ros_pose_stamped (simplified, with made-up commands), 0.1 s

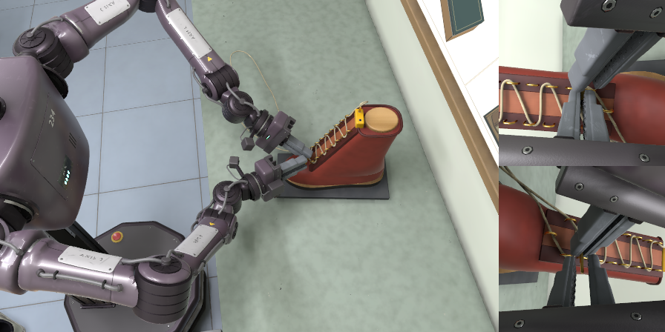R 633 75 136, 87 47 -11, 3 18 98, 12. L 648 102 135, 78 -42 -46, -49 3 -87, 3. Base. Camera 565 -500 1103, -5 51 -86, 100 -3 -8
right_pose: {position: {x: 0.6326, y: 0.0750, z: 0.1356}, orientation: {x: 0.337, y: 0.666, z: 0.546, w: 0.380}}
right_gripper: {position: 0.0123}
left_pose: {position: {x: 0.6478, y: 0.1025, z: 0.1346}, orientation: {x: -0.511, y: 0.684, z: -0.472, w: 0.221}}
left_gripper: {position: 0.0030}
base: {forward: 0.0000, left: 0.0000, turn_left: 0.000}

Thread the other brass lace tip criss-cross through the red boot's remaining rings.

right_pose: {position: {x: 0.6302, y: 0.0699, z: 0.1366}, orientation: {x: 0.337, y: 0.667, z: 0.549, w: 0.375}}
left_pose: {position: {x: 0.6471, y: 0.1025, z: 0.1346}, orientation: {x: -0.517, y: 0.682, z: -0.466, w: 0.225}}
left_gripper: {position: 0.0004}
base: {forward: 0.0001, left: 0.0000, turn_left: 0.000}
